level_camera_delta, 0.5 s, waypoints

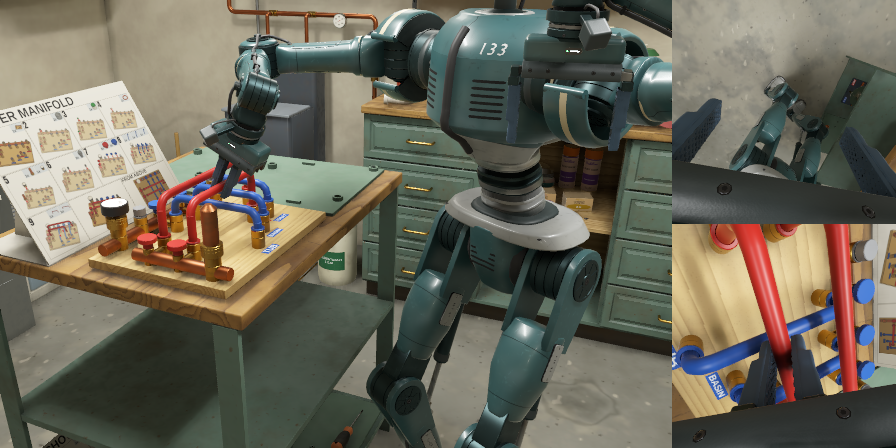R -219 411 1163, -40 90 19, -82 -44 37, 15. L 282 213 794, 0 100 -1, -95 0 32, 110. Base. Camera 1399, 0 39 92, 100 0 0

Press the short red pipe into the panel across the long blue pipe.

R501498499500500500515 L500500500 B500500500
